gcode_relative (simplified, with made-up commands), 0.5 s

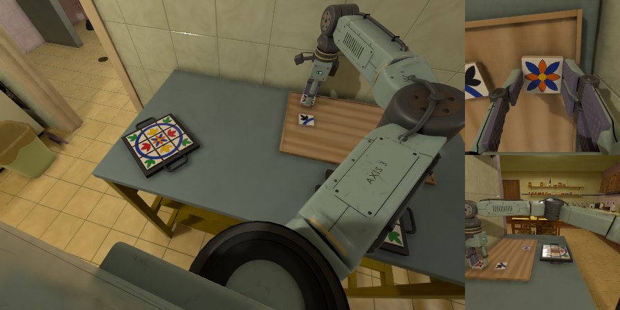R 872 -30 37, 1 0 -100, 100 -1 1, 47. Base. Head 20 55. Camera 224 25 511, 54 20 -82, 35 -94 0

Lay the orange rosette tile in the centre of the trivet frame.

G91 G1 X-65.3 Y-35.6 Z26.7 A0.0 B0.2 C0.7 S37.5
